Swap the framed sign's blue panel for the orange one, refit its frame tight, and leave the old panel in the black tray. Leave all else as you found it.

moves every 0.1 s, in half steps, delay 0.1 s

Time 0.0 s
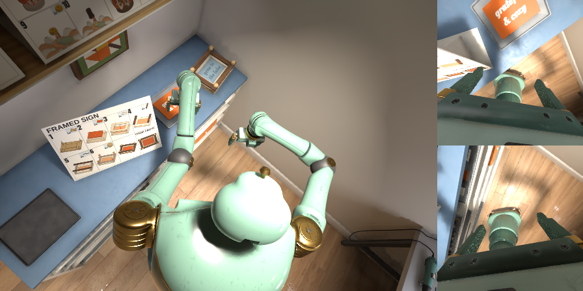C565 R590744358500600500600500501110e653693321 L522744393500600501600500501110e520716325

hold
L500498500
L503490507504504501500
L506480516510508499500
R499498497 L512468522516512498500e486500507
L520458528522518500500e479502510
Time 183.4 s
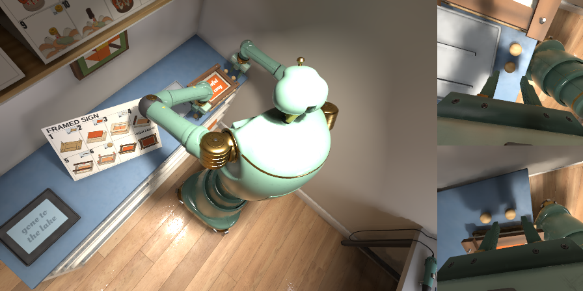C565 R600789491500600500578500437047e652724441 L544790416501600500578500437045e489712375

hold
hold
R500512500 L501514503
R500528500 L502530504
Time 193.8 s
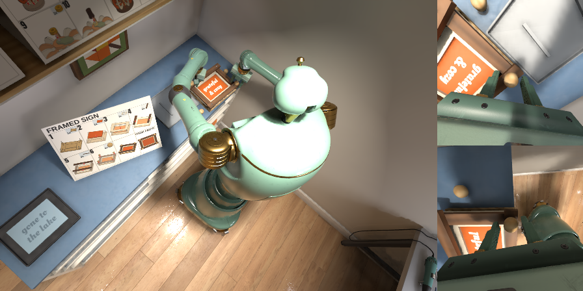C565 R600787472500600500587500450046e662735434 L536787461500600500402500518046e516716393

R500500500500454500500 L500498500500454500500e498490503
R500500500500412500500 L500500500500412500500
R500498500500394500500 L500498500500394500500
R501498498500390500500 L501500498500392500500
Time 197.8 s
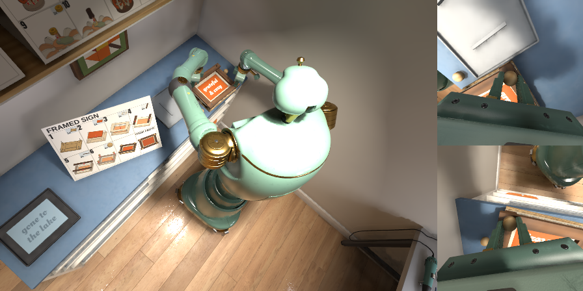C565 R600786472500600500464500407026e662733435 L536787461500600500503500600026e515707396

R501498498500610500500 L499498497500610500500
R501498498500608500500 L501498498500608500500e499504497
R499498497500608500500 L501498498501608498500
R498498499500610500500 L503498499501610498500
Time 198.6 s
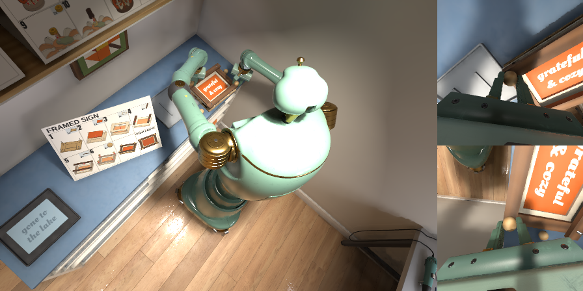C565 R600786472500600500410500544026e663733435 L535787461500600499599500489026e514711394

R495498497502610501500 L507498500501610498500
R495498497502610501500 L507498500501610498500
R494498498502610501500 L508498498501610498500
R494498498502608501500 L508498498501610498500
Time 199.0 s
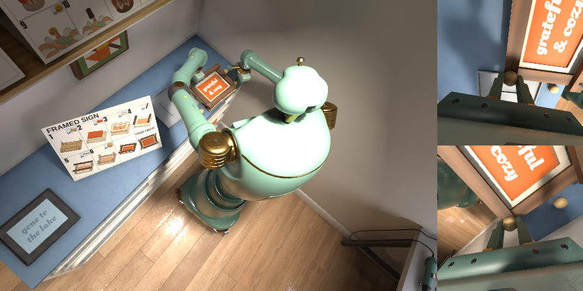C565 R601786472501600500482500598026e663733435 L535787461499600500550500413026e514713394

R494498498502610501500 L508498498501612498500
R494498498502610501500e496506495 L510498499499610497500e503500499
R494498498502610501500 L510498499499608497500e503498502
R494498498502610501500 L508498498499610497500e503502499
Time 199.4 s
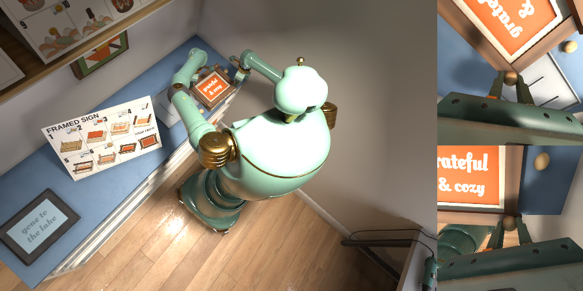C565 R601786472501600499553500585026e662733435 L535787461499600500478500402026e514714393

R496498499503608499500 L508498498499610497500
R497498498503610499500 L508498498499610497500
R498498499503610499500 L508498498501610498500
R498498499502608501500 L507498497501610498500
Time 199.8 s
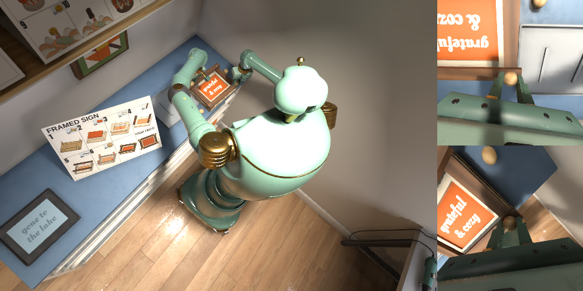C565 R600786472500600499599500517026e662734435 L535787461499600500413499450026e515715393

R498498499502602501500 L506498499501602498500
R498498499502564501500 L504498501501564498500
R498498499500522500520 L503498499501522498520
hold
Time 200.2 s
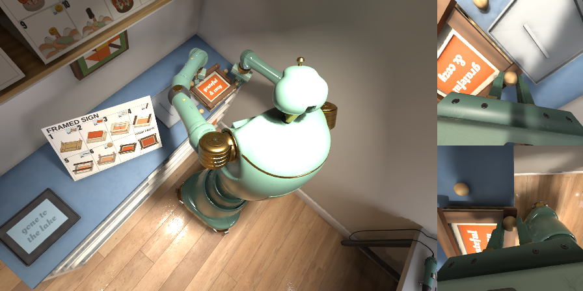C565 R600787472500600499587500451026e662734435 L536787461500600500401499517026e515716393

hold
hold
R503500499502492501500 L501498498500492500500
R503500499500454500500 L501498498498454499500e502492504
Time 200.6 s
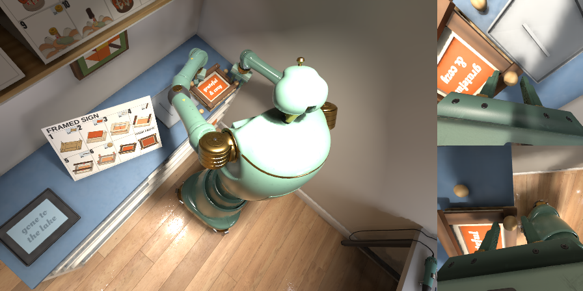C565 R600786472500600499587500450046e662733435 L536787461500600501402500518046e515716393

R501498498500412500500 L500498500498412499500
R498498499500394500500e498504499 L500500500499394502500
R500500500500392500500 L501500498499392502500
R500500500500390500500 L500498500500392500500
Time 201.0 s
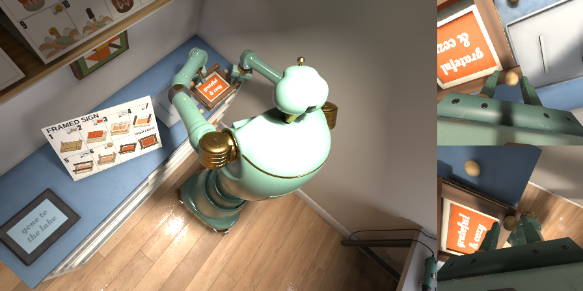C565 R600786472500600500600500503046e662734434 L536787461500600500407500464046e515715393

R501498498500390500500 L498498499500392500500e496490502
R501498498500392500500 L499500497500390500500
R500498500500392500500 L500498500500390500500
R500500500500392500500 L500498500498392499500
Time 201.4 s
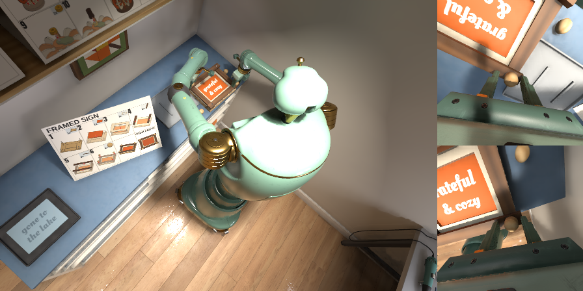C565 R600786472500600500564500576046e663734435 L536787461500600500465500406046e514714393

R501500498500390500500 L501498498498390499500
R501498498500390500500e497502498 L501500498500392500500e501490503
R500498500500390500500 L500500500499390502500
R498500499500392500500 L500498500498390499500
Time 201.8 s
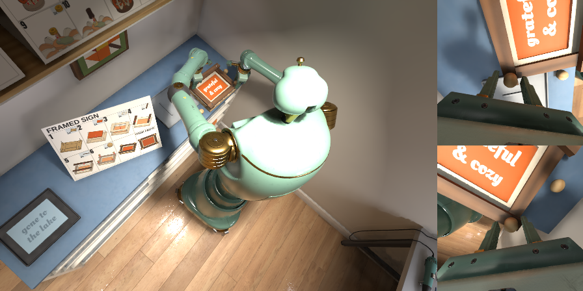C565 R600786472500600500476500597046e662733434 L536787461500600500554500416046e515712394

R500500500500390500500 L501498498500390500500
R501498498500390500500 L498498499500390500500
R501498498500390500500 L498498499500390500500e498490503
R500498500500390500500 L501498498498392499500
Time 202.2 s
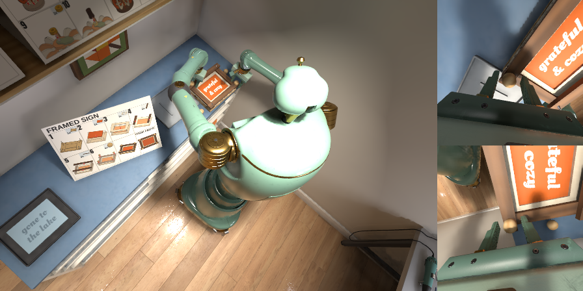C565 R600786472500600500417500556046e663733435 L536787461500600500597500475046e515711394

R500500500500390500500 L501498498498392499500
R501500498500392500500e499506497 L500498500500392500500
R501498498500392500500 L500500500500392500500
R498498499500392500500 L501500498500390500500e499488504
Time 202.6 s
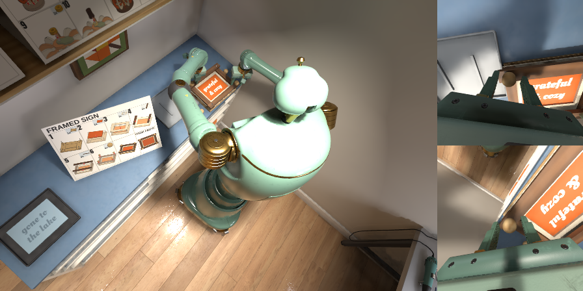C565 R600786472500600500406500466046e662733435 L536787461500600500578500563046e514710395

R500498500500392500500 L501498498500392500500
R501500498500390500500 L500498500500390500500
R500500500499398502500 L500498500498398499500
R500498500500438500500 L499498497498438499500
